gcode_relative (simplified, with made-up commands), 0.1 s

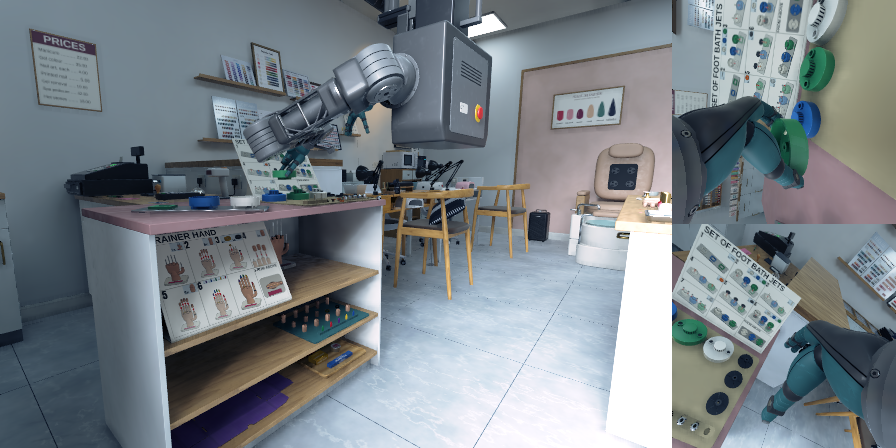R 542 -333 1101, 0 0 -100, 100 0 0, 96, tips 15 -12 123, 21 106 124, 4 106 125, -13 107 122. L 567 80 914, 29 55 -78, -88 47 1, 83, tips 15 2 125, 24 -96 125, 6 -96 125, -11 -43 55. Base. Camera -437 950 916, 65 -75 -15, -76 -65 0

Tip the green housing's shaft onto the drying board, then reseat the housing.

T2 G91 G1 X-5.6 Y-23.2 Z0.4 A0.0 B0.0 C-1.0 S67.9
